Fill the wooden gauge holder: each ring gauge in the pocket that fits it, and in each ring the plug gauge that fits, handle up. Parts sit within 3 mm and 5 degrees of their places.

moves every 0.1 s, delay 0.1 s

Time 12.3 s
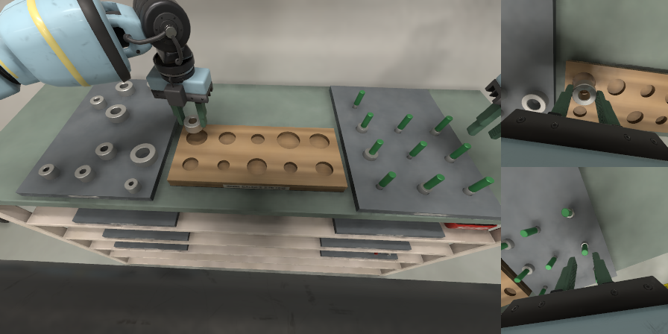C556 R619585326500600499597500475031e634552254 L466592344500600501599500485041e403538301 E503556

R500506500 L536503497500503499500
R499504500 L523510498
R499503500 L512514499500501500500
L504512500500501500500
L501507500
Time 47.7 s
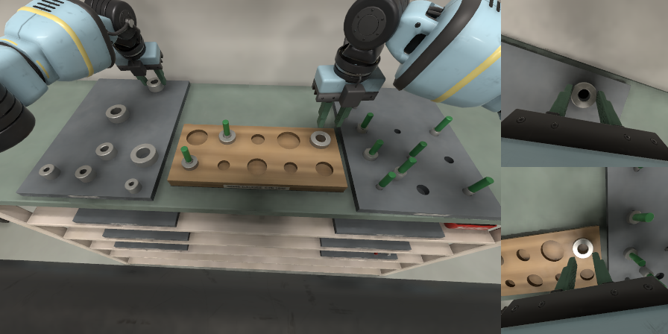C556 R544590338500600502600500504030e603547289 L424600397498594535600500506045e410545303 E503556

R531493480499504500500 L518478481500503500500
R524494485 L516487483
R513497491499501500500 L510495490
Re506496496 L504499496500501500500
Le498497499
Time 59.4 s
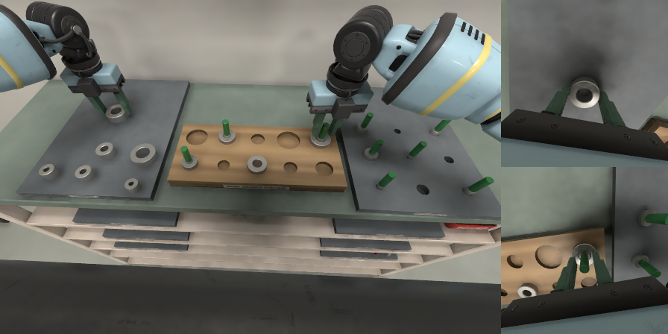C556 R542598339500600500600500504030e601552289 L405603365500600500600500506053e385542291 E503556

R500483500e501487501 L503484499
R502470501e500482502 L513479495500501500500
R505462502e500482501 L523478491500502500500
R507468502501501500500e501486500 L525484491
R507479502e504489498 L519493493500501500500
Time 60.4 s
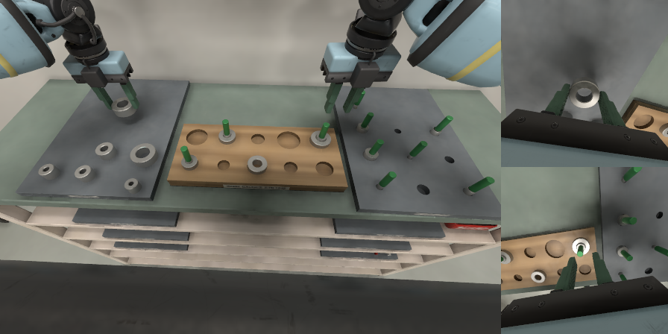C556 R545581340500600501600500504030e602542289 L416594361500600500600500504053e385538290 E503556

R503500502501500500500 L505499498500501500500
R507501504 L513499496
R515502506503502500500 L525499492500502500500
R522502508505503500500 L535498488500503500500
R528502511507503500500 L542498484500505500500
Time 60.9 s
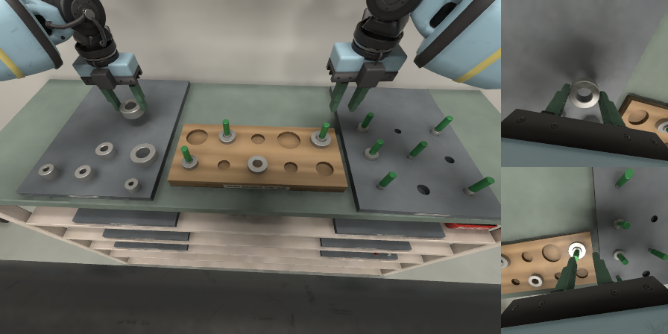C556 R550581342500600505600500502030e604543288 L424594358500600500600500502053e386538291 E503556

R532503513509504500500 L546498483500506499500
R534504514509505500500 L547498483500506499500
R533504514509505500500 L547498483500506500500e518495511
R529505512508504500500 L545498484500505500500
R523506509506503500500 L543499485500504500500
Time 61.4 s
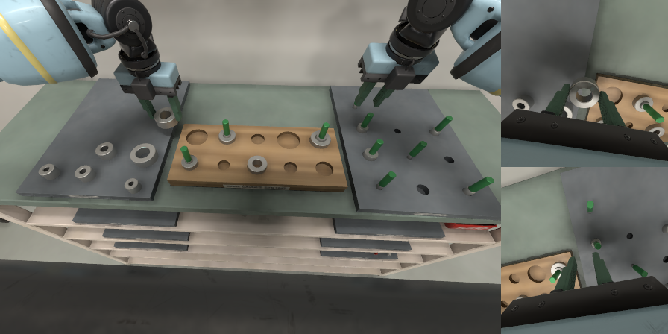C556 R567583349501598520600500494030e614545281 L448593350500600501600500491053e392538295 E503556

R516509507503502499500 L536503487500503500500
R511511505502501499500 L527505490500503500500
R505512502 L516509494
R502510500 L507512497
R500507500 L502511499500500499500
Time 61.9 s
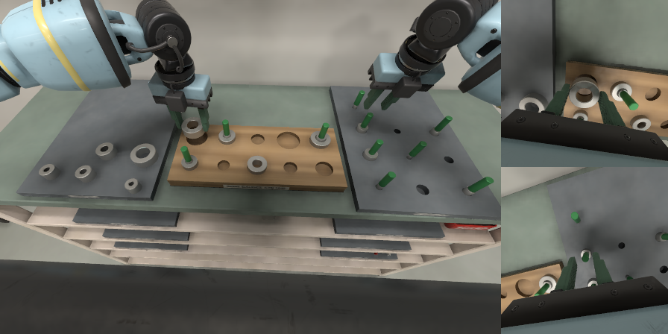C556 R573589352502597524600500491030e618547278 L463596344500600501599500487053e401538300 E503556

R500504500 L500507500
L500503500
hold
R500500500
hold
hold
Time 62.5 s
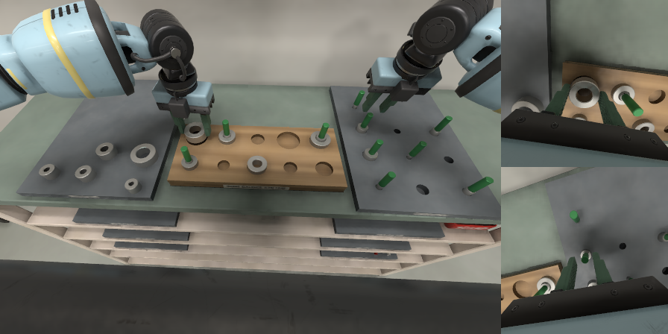C556 R573590352502597525600500491030e618548277 L463600344501600501599500487053e401540300 E503556

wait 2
R499504500 L500500500
R499509499 L499501500
R500514499 L499503500
R500516500e501503499 L500504500
R500516500 L501505500
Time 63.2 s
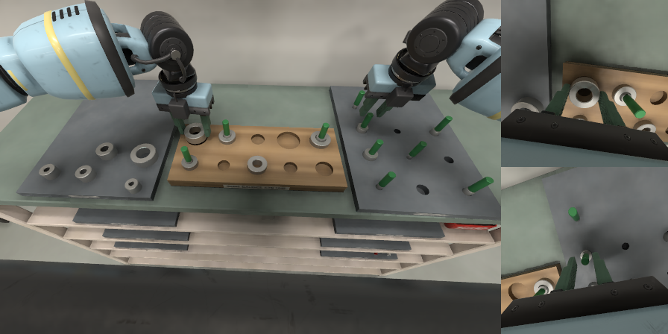C556 R573595352502597524600500491030e618550277 L463601344500600501599500487053e401541300 E503556

R500515500 L500505499
R500512500 L500505499
R500508500 L500505500
R500504500
L500500500
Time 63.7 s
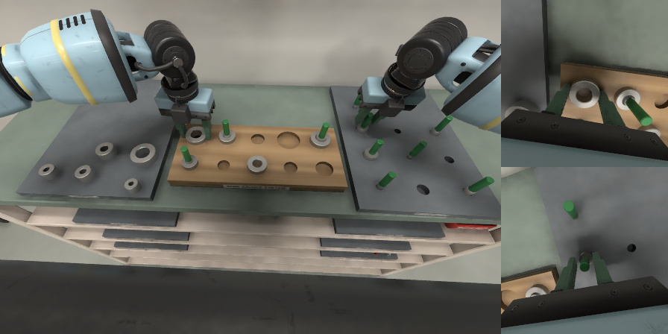C556 R573601352502597524600500491030e618552277 L463603344500600501599500487053e401542300 E503556

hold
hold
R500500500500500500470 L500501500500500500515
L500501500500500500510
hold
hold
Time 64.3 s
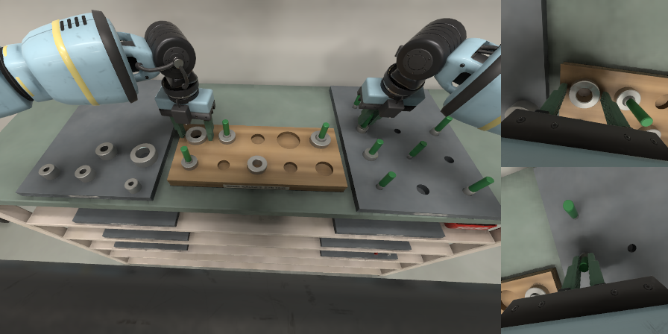C556 R573601352502597525600500491015e618552277 L463604344500600501599500487063e401542300 E503556

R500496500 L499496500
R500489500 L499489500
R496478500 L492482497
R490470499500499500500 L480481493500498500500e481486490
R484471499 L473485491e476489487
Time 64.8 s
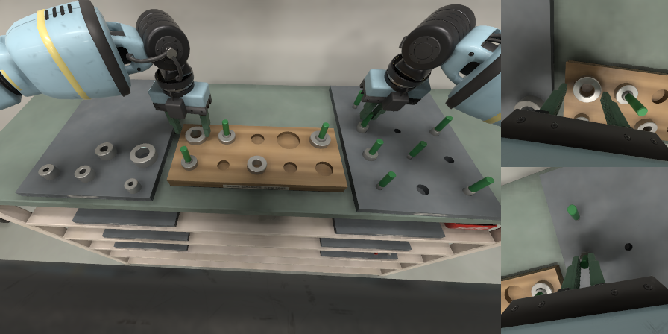C556 R572595352502597525600500491016e617550277 L461598343500600501599500487063e399540299 E503556

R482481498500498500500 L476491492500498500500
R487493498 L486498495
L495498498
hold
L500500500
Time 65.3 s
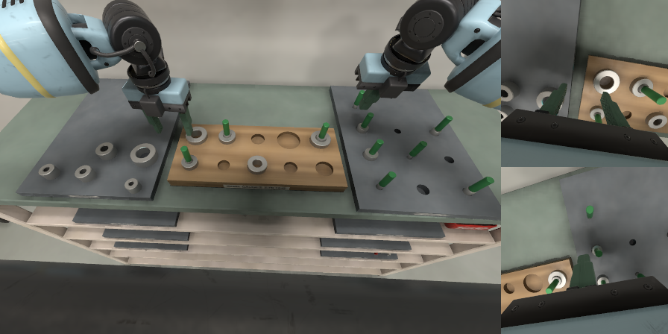C556 R566588351502597525600500494000e615547280 L452595340500600501599500489063e391538294 E503556

hold
hold
R502499501500500500530 L493500498500499500480
R505498501 L484499495
R509496500500501500500 L470497490500497500500
R512495500500502500500 L458496485500495500500
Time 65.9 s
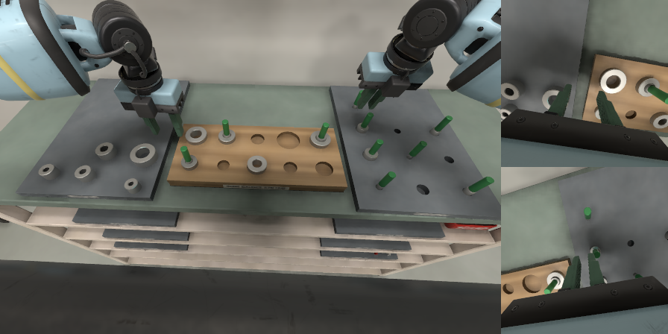C556 R567587351502597525600500494022e615547280 L447595339500600501600500491043e388538292 E503556

R513497501 L450496483500494500500
R513501501500501500500 L447496482499493500500
R508506500 L447496482499492500500e467499463
R504510500e503501497 L447496482499492500500e470498461
R501510500 L447496482499492501500e474500462
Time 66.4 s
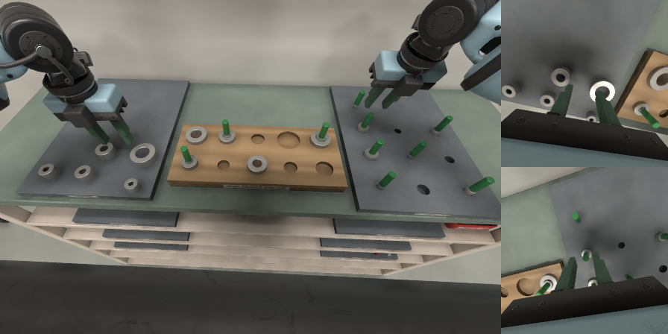C556 R573588352502597524600500491030e618547277 L420592329501600501600499504043e369537275 E503556

R500506501 L447496482500492501500e477501461
R500507499 L448497482500493500500
R500503500 L449496483500494500500
L456499485499495501500
L464502488499496501500
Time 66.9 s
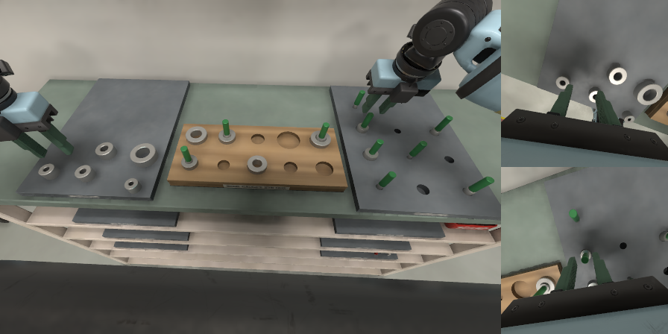C556 R573591352502597525600500491030e618548277 L393591320500600501599499517043e357539254 E503556

L477508493
L487514496500499500500
L495513498
L498509499
R500500500 L500504500
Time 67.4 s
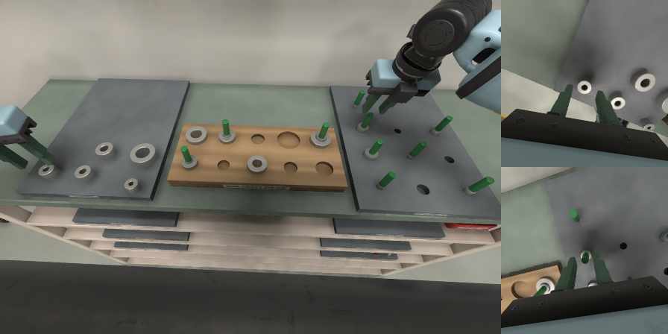C556 R573591352502597525600500491030e618548277 L383596317500600500598500519043e354541246 E503556

hold
hold
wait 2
R500504500 L501503500
R500508500 L501506500
R500512500 L500509500
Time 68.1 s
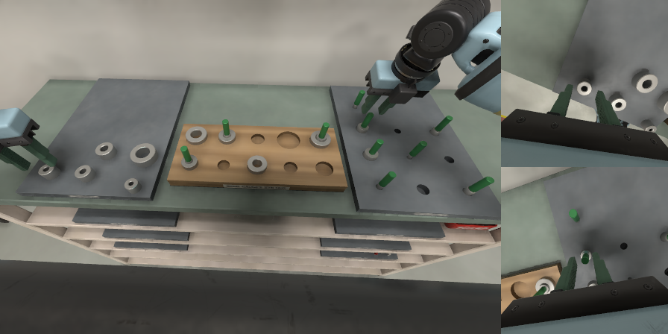C556 R573592352502597525600500491030e618548277 L384597317500600500598500520043e354541246 E503556

R500514500 L500509500
R500516500 L500510500
R500514500 L500510500
R500510500 L500508500
R500507500 L500505500
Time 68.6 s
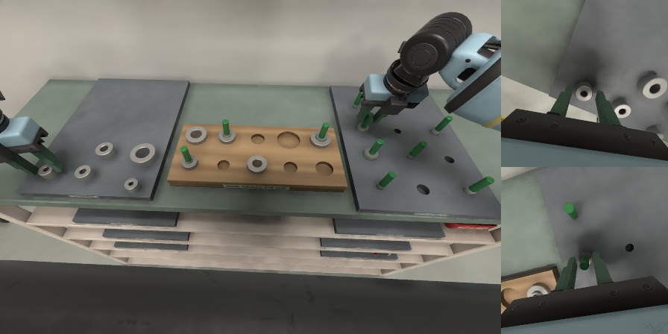C556 R573599352502597525600500491030e618551277 L384602317500600500598500520043e354542246 E503556

R500504500
hold
hold
R500500500500500500470 L500500500500500500460
L500500500500500500460
L500500500500500500461
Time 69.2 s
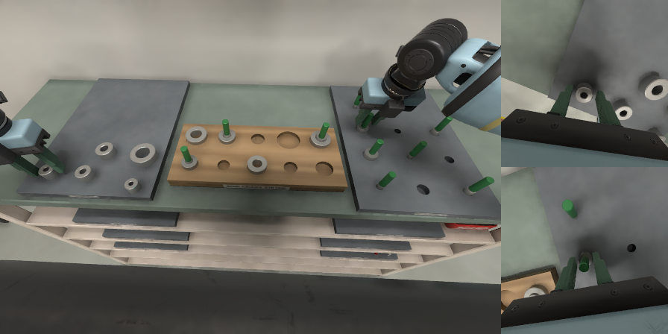C556 R573601352502597525600500491026e618552277 L384603317500600500598500520039e354542246 E503556

hold
R500498500 L500499500
R500492500 L500492500
R499484500 L502483501
R493474499 L511474503500501500500
